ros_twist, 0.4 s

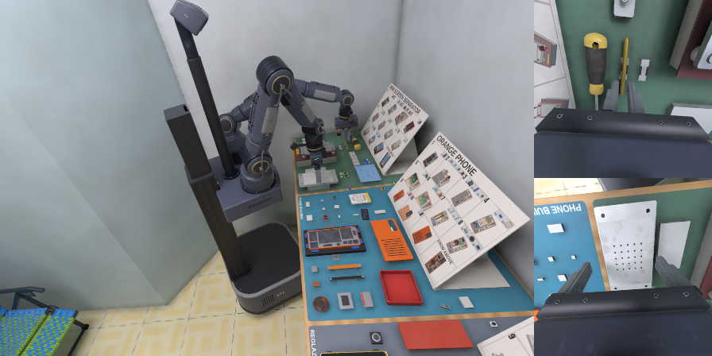R 311 -228 76, 0 0 -100, 42 91 0, 106. L 618 -15 44, 0 0 -100, -91 42 0, 14. Base. Camera -142 -1081 766, 21 79 -57, 91 -37 -19

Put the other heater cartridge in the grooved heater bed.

right_twist: {linear: {x: 0.000, y: 0.000, z: 0.000}, angular: {x: 0.00, y: 0.00, z: 0.00}}
right_gripper: {position: 0.106}
left_twist: {linear: {x: -0.001, y: -0.001, z: -0.056}, angular: {x: 0.00, y: 0.00, z: 0.00}}
left_gripper: {position: 0.022}
cmd_vel: {linear: {x: 0.000, y: 0.000}, angular: {z: 0.000}}
